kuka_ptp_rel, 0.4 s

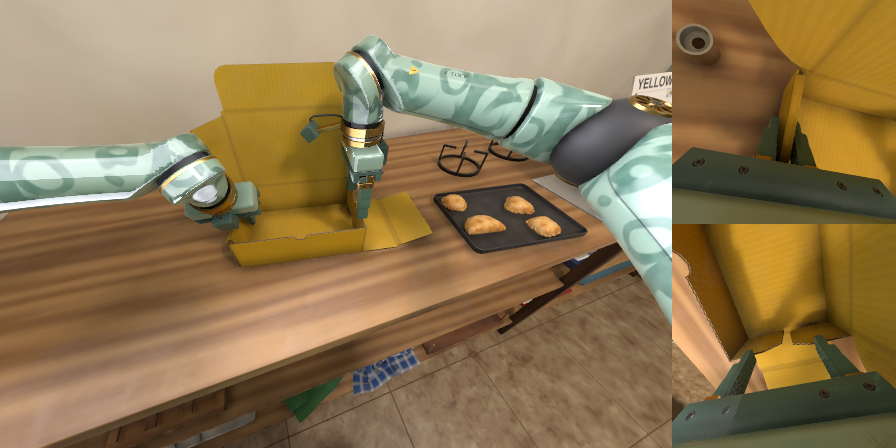R joints 117 24 -87 85 -124 120 -70, 587 -108 84, -1 0 -100, 100 1 -1, 82. L joints 123 35 -107 110 -133 81 59, 612 130 33, 48 -5 -88, 2 -100 6, 16. Torso joints 154. Base. Camera 236 -12 367, 70 -11 -70, -15 -99 0

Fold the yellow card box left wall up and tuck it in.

R: PTP_REL {A1 -0.08, A2 0.09, A3 0.09, A4 0.14, A5 0.02, A6 -0.09, A7 0.06}
R: GRIP(82.8)
L: PTP_REL {A1 1.70, A2 -1.94, A3 -1.29, A4 -0.41, A5 -0.60, A6 2.87, A7 -0.96}
L: GRIP(13.6)
